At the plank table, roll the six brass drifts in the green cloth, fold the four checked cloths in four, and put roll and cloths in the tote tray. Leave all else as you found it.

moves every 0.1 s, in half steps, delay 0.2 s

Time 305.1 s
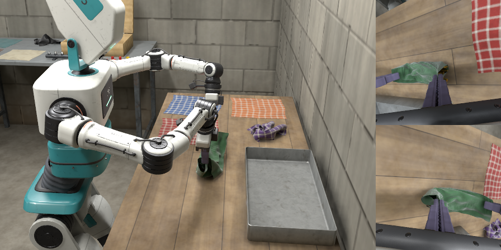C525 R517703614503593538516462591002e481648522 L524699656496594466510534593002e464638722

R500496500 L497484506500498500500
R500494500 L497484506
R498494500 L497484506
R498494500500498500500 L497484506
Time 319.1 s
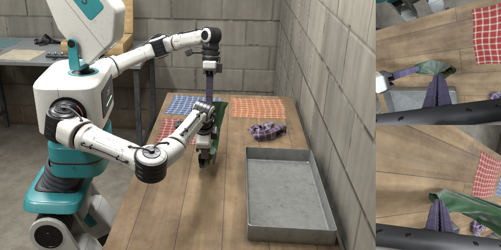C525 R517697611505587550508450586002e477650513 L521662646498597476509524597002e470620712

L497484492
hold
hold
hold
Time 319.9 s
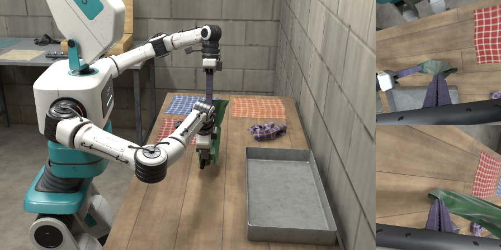C525 R517697611505587550508450586002e477650513 L521660644498597476509524597002e471619710

hold
hold
hold
hold
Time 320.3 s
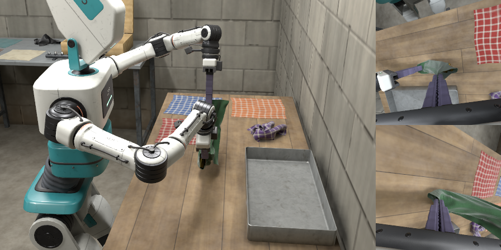C525 R517697612505587550508450586002e477650513 L521660644498597476509524597002e471619710

hold
hold
hold
hold
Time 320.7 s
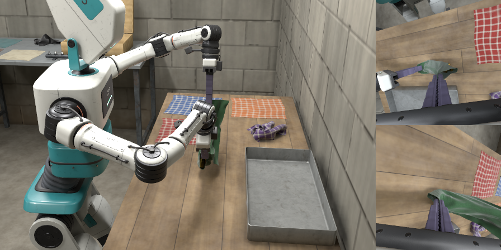C525 R517697612505587550508450586002e477650513 L521660644498597476509524597002e471619710

hold
hold
hold
hold
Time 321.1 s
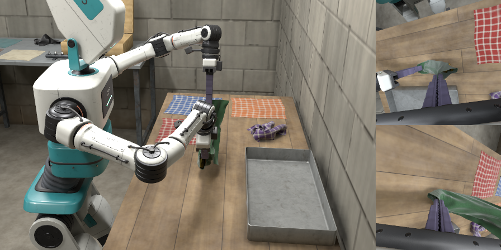C525 R517697611505587550508450586002e477650513 L521660644498597476509524597002e471619710

R497494492498500500500e499488494 L498500502
R497490488 L498508502498500500500
R496486484498500500500 L498514504
R496486484496498500500 L498514504498500500500
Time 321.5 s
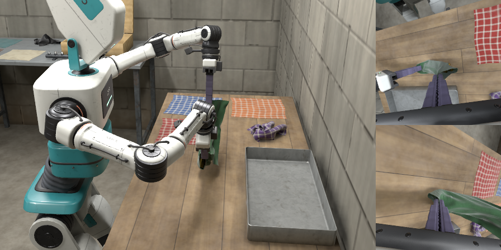C525 R517696611505587549508451587002e477649513 L521660644498597476509524597002e471619710

R496484482496498500500 L496516504498500500500
R494482481496500500500 L496518504498500500500e493504511
R495482476494500501500 L496522502498500500500
R495482472494500501500 L496524498496500500500
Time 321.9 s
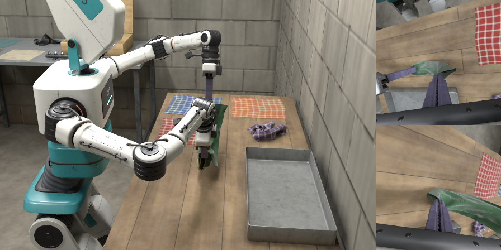C525 R516694607504588547508453588002e477647511 L520665645497597474509526596002e471622712

R492486469494500501500 L495528495496500500500
R492488467494500501500 L494524487496500500500
R494490466494500501500 L492522481496500500500
R492492467494500501500 L492520479
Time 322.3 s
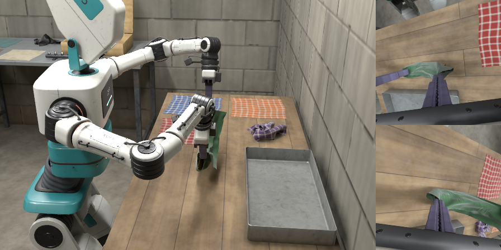C525 R515691601504590542509457590002e476645509 L520672644497596472509528595002e470624714

R492494467494500501500 L492520479496500500500
R492494469496500500500 L493520479
R493496471496500500500 L494518481496500500500
R493496471494498501500 L492516481496500500500
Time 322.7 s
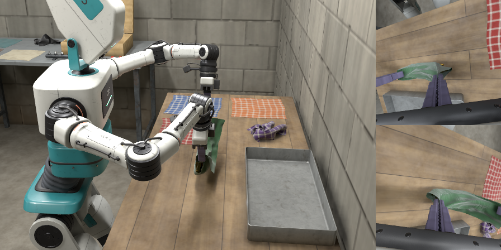C525 R514690595504592539509461592002e473643505 L518677640497595470509531595002e470627714

R495496474494498501500 L494514483
R495496476496500500500 L494514485498500500500
R494500481496500500500 L495514489498500500500
R494502485 L495514491
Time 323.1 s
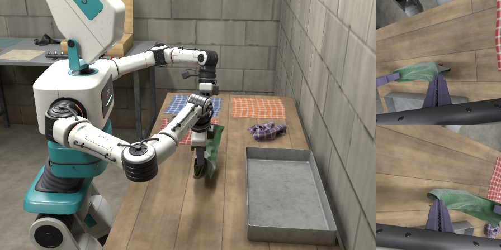C525 R512690589503593536508464593002e472643502 L517681635496594467509533594002e471630713

R496506486 L495514495498500500500
R497508490 L497514494
R497508494 L498512496
R497508494 L496510498e498500502
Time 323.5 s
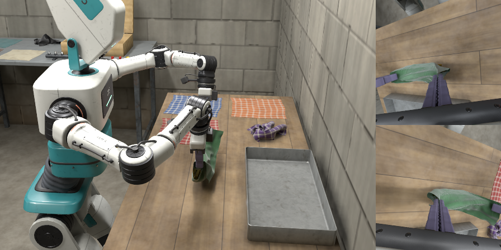C525 R512691585503594534508466594002e470643500 L516685633496594466509534594002e471632713

L498504502e496496504
R498498498 L500498502
hold
hold
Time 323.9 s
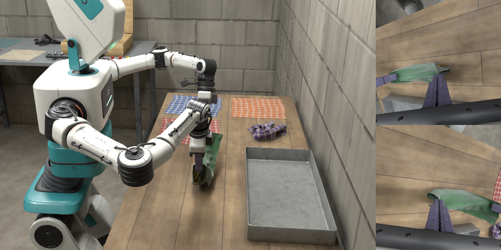C525 R511694584503594534508466594002e469644499 L516688632496594466509534593002e471633713

hold
hold
hold
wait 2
R494500499 L492500501
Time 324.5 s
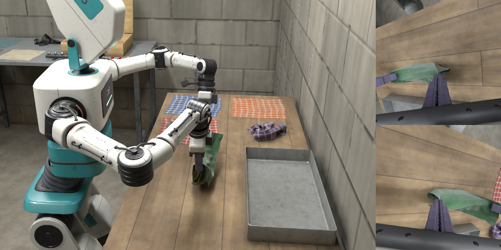C525 R511694584503594534508466594002e469644499 L516688632496594466509534593002e471633713

R488504499 L486504502
R484506500 L484506504
R484506500 L484506504
R484508500 L484508504
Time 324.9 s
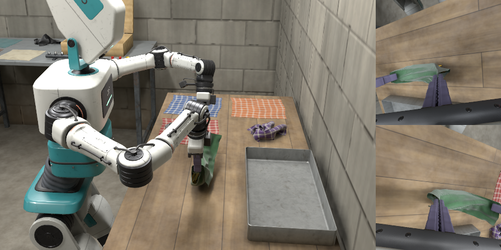C525 R510695584503594534508466594002e469644498 L515689632496594466509534593002e471633714

R484508500 L484510502
R486510500 L486510502
R488512499 L486510502
R488510499 L486512504
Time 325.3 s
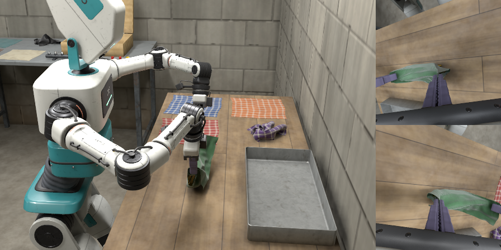C525 R506698585503594534508466594002e467646497 L511692633496594466509534593002e469634716

R488508501 L486512504
R490508501e498498496 L484512502
R492506501e497494494 L486512502
R492504499 L486510502
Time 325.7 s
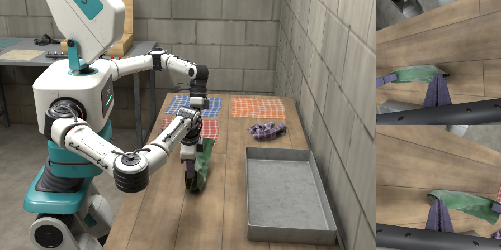C525 R504700585503594534508466594002e466647496 L509694633496594466509534593002e468636718

R490506499 L488508501
L492504501
hold
hold
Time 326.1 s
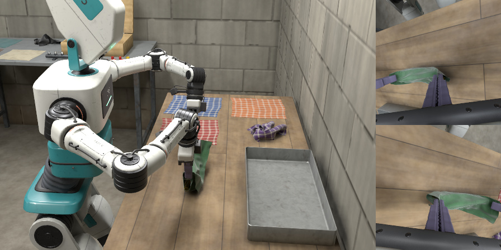C525 R502702585503594534508466594002e466647495 L505697633496594466509534593002e467637719

hold
hold
hold
hold
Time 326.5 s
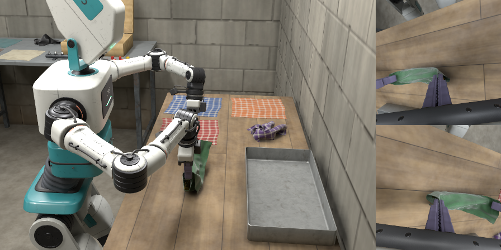C525 R502702585503594534508466594002e466647495 L505697633496594466509534593002e467637719

hold
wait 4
R496502500 L496506500
R494506501 L492512501
R492508501 L490516501
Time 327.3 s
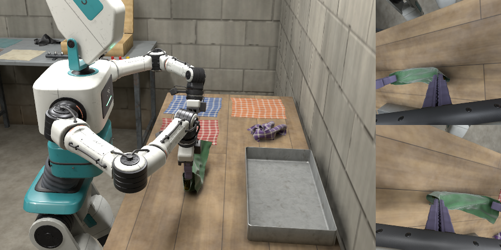C525 R502702585503594534508466594002e466647495 L505697633496594466509534593002e467637719

R490508499 L490516501e495498507
R490508499 L490518501
R490510501 L490518501
R492512501 L490522501
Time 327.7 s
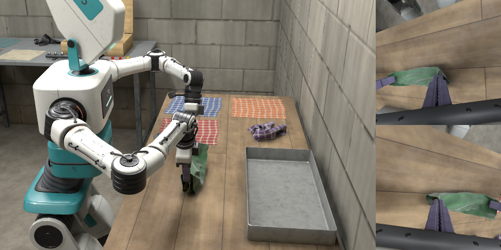C525 R500704585503594534508466594002e465647495 L503701633496594466509534594002e466638720

R492512501 L492524501
R492512501 L496524498
R494512501 L498522498
R496510500 L500522500
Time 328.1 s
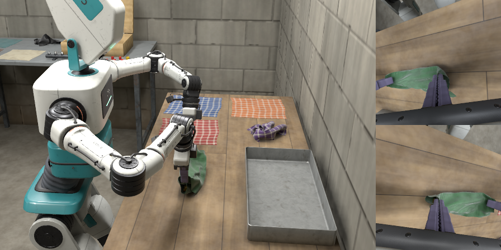C525 R498707585503594534508466594002e464649494 L502706634496594466509534593002e465639721

R496510500 L504520502
R496510498 L506520499
R498508498 L506518499500500498500
R500506500 L506516499
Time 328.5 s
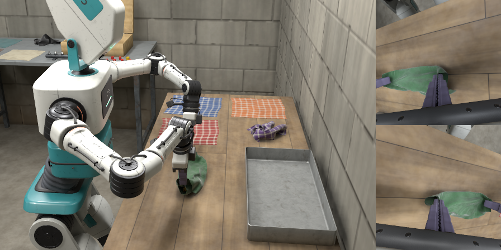C525 R497709585503594534508466594002e464650494 L502711634496594466509534594002e465642721

R500504502 L508516499
R500504500 L508516499
R500504500 L508514499
L504508500
